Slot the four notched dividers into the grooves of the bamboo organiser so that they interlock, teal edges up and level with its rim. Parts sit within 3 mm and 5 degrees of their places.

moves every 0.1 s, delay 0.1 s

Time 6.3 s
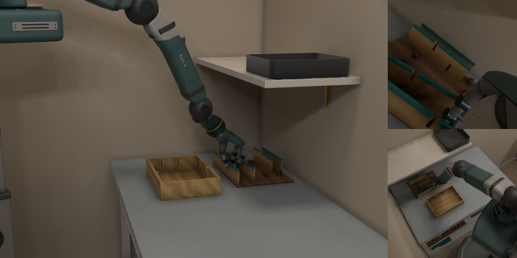C513 R528627655497599511597500525001t515537624i524552626m506554625e460500621

Ri498492497m499493497
Rt502515495i498491496
hold
hold
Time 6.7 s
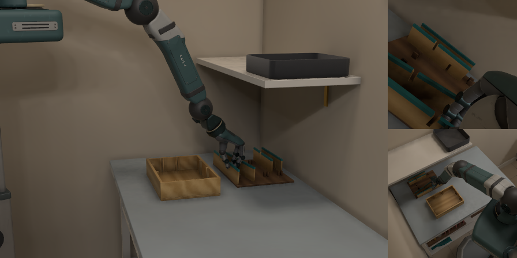C513 R528627655497599511597500525000t515538624i524553626m506554625e460500621

R500495500
R500489500
R500479500
R499470500
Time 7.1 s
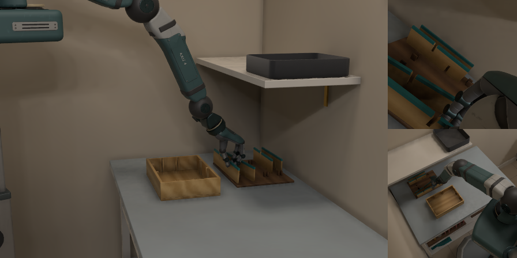C513 R528625655497599511597500525000t515538624i524553626m506554625e461495622

R500463500
R500462500
R500469500
R500479500
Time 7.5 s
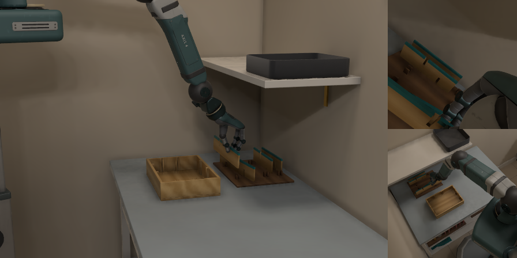C513 R528612655498599511597500525000t515538624i524553626m506554625e463483623

R500490500
hold
R500500501
hold
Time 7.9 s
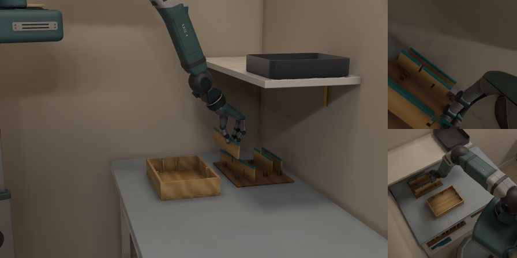C513 R528606655497599511597500525000t515538624i524553626m506554625e464477623

hold
hold
R490500495
R479500489
R467500483500501499500
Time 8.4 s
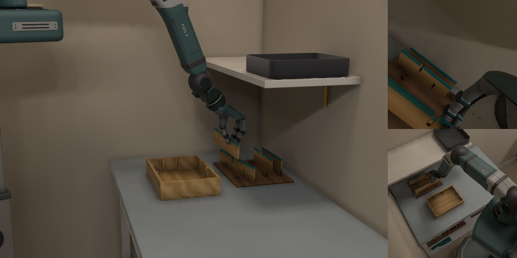C513 R525606654497599511597500525000t515538624i524553626m506554625e464475623

R459502479501501498500
R452502475
R448503473500500499500
R447504473500500498500
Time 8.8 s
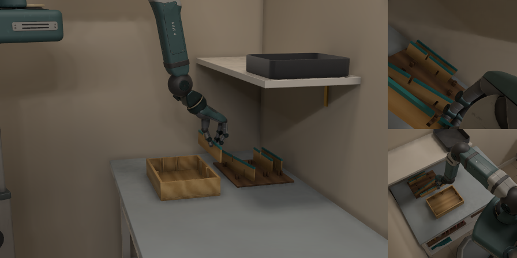C513 R508607645500599511597497523000t515538624i524553626m506554625e464469621

R448505473500501498500
R453506476
R459507479500501499500
R469509485
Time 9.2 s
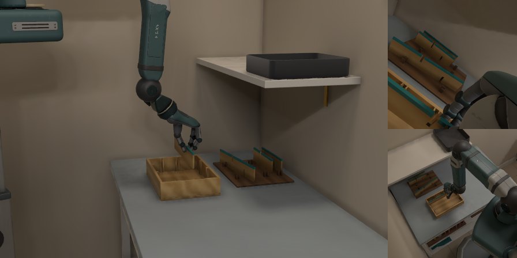C513 R488609634503599511597495523000t515538624i524553626m506554625e465471620

R479508490
R489507495
R495505497
hold
